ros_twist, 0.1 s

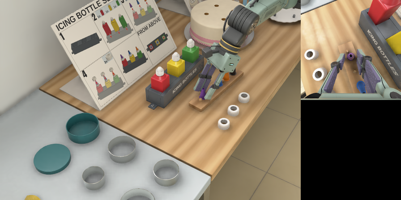R 614 216 41, 24 43 -87, 87 -49 0, 34. Base. Camera 176 1087 869, 45 -60 -66, -82 -56 -5

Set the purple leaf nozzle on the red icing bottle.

twist: {linear: {x: 0.002, y: 0.001, z: 0.005}, angular: {x: 0.00, y: 0.00, z: 0.00}}
gripper: {position: 0.013}
cmd_vel: {linear: {x: 0.000, y: 0.000}, angular: {z: 0.00}}
